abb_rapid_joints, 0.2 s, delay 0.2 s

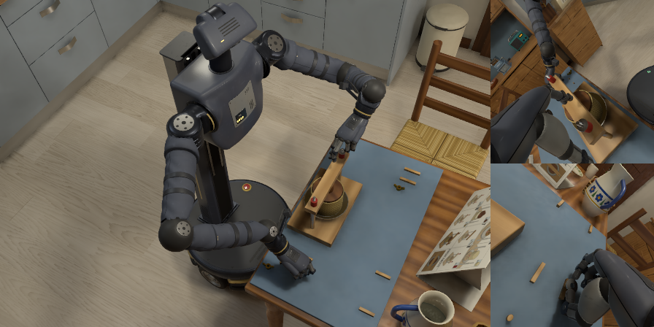R joints 85 58 -124 113 22 -45 89, 499 -260 795, 2 0 -100, 100 7 2, 9, tips 18 30 106, 18 64 107, 6 44 67, -10 41 59, -22 40 54. L joints 50 36 -35 110 93 -96 -40, 440 118 1003, 1 -2 -100, 17 98 -2, 96, tips 15 12 123, 23 -104 125, 6 -106 125, -10 -40 66, -21 -39 59. Torso joints 692. Base. Camera 842 -858 2295, -40 46 -79, 81 57 -8
T_ROB_R: MoveAbsJ [84.9,58.4,-124.0,113.4,22.3,-45.2,89.0], vmax, fine, tool0;
T_ROB_R: g_MoveTo 9.5;
T_ROB_R: Set_thumb [17.8,29.8,106.1];
T_ROB_R: Set_index [17.6,64.3,107.5];
T_ROB_R: Set_middle [6.4,44.3,67.5];
T_ROB_R: Set_ring [-10.1,41.3,59.4];
T_ROB_R: Set_little [-21.9,40.2,53.9];
T_ROB_L: MoveAbsJ [49.9,36.3,-34.9,109.9,92.8,-96.2,-40.1], vmax, fine, tool0;
T_ROB_L: g_MoveTo 96.0;
T_ROB_L: Set_thumb [15.2,12.3,122.9];
T_ROB_L: Set_index [23.2,-104.1,124.9];
T_ROB_L: Set_middle [6.5,-106.1,125.2];
T_ROB_L: Set_ring [-9.7,-40.2,66.3];
T_ROB_L: Set_little [-21.2,-39.0,59.3];
Set_torso [692.2];
Set_base [0.0,0.0,0.0];

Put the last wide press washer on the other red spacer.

T_ROB_R: MoveAbsJ [89.5,60.7,-123.7,117.1,28.2,-43.8,80.1], vmax, fine, tool0;
T_ROB_R: g_MoveTo 6.4;
T_ROB_R: Set_thumb [17.4,32.3,105.0];
T_ROB_R: Set_index [18.1,61.7,106.5];
T_ROB_R: Set_middle [6.4,44.0,67.2];
T_ROB_R: Set_ring [-10.2,41.8,58.7];
T_ROB_R: Set_little [-21.5,40.6,53.5];
T_ROB_L: MoveAbsJ [49.7,36.5,-34.7,103.6,89.8,-94.1,-42.1], vmax, fine, tool0;
T_ROB_L: g_MoveTo 67.7;
T_ROB_L: Set_thumb [15.4,-8.8,124.5];
T_ROB_L: Set_index [24.1,-87.6,125.5];
T_ROB_L: Set_middle [6.5,-89.3,125.2];
T_ROB_L: Set_ring [-10.0,-40.2,65.8];
T_ROB_L: Set_little [-20.9,-39.0,59.4];
